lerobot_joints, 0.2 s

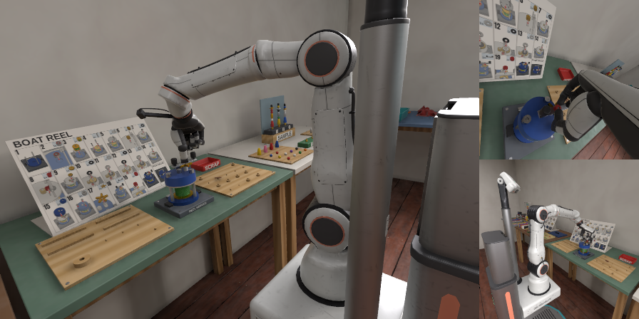R joints -13 -3 105 -57 68 51, 605 13 151, 5 -3 -100, 74 -67 6, 2, tips 23 49 154, 27 82 156, 9 64 89, -15 61 80, -31 59 73. Torso joints 365. Base. Camera -160 533 426, 66 -69 -30, -74 -67 -8
{"j1.pos": -12.7, "j2.pos": -3.0, "j3.pos": 105.1, "j4.pos": -56.9, "j5.pos": 68.0, "j6.pos": 51.1, "grip.pos": 2, "thumb_x.pos": 22.8, "thumb_y.pos": 49.5, "thumb_z.pos": 154.0, "index_x.pos": 26.6, "index_y.pos": 82.1, "index_z.pos": 155.8, "middle_x.pos": 9.3, "middle_y.pos": 63.9, "middle_z.pos": 88.8, "ring_x.pos": -14.6, "ring_y.pos": 60.8, "ring_z.pos": 79.7, "little_x.pos": -31.0, "little_y.pos": 59.1, "little_z.pos": 72.5, "t1.pos": 364.6, "forward.pos": 0.0, "left.pos": 0.0, "turn_left.pos": 0.0}

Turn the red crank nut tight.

{"j1.pos": -12.8, "j2.pos": -2.6, "j3.pos": 104.9, "j4.pos": -57.1, "j5.pos": 68.4, "j6.pos": 51.2, "grip.pos": 4, "thumb_x.pos": 22.8, "thumb_y.pos": 47.5, "thumb_z.pos": 154.0, "index_x.pos": 26.6, "index_y.pos": 85.1, "index_z.pos": 155.8, "middle_x.pos": 9.4, "middle_y.pos": 63.9, "middle_z.pos": 88.7, "ring_x.pos": -14.6, "ring_y.pos": 61.0, "ring_z.pos": 79.2, "little_x.pos": -30.3, "little_y.pos": 59.0, "little_z.pos": 72.5, "t1.pos": 364.5, "forward.pos": -0.1, "left.pos": -0.1, "turn_left.pos": 0.0}
